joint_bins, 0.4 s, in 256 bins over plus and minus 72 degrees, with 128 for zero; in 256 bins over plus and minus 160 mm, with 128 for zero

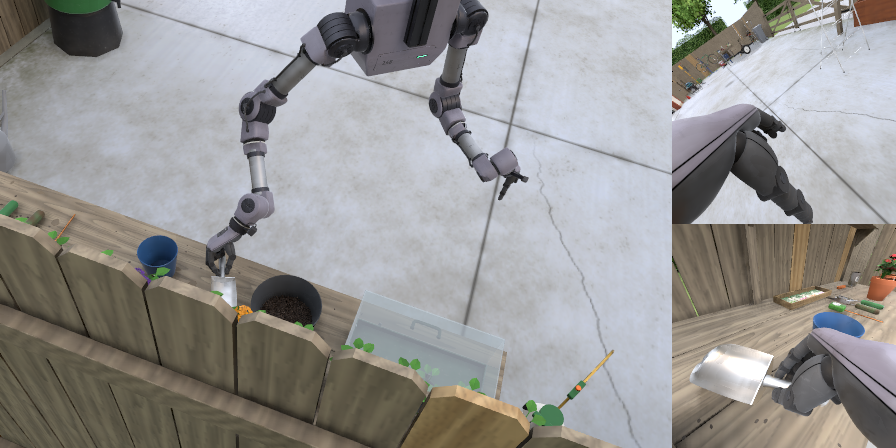R joints -20 38 75 -15 -47 141, 326 -667 92, 50 -12 -86, -25 -97 -1, 9, tips 14 33 124, 21 58 126, 5 55 125, -12 42 56, -28 39 52. L joints -4 3 91 -31 -101 121, 329 403 104, 9 6 -99, 52 -85 0, 96, tips 15 12 123, 26 -105 124, 5 -106 125, -16 -106 122, -40 -102 103. Torso joints 711. Base. Camera 1332 -940 1596, -54 35 -77, 41 90 12

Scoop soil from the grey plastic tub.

105 153 149 146 135 125 0 128 128 128 128 128 128 128 128 128 128 128 128 128 128 128 128 128 128 128 128 128 255 128 128 128 128 128 128 128 128 128 128 128 128 128 128 128 128 128 128 128
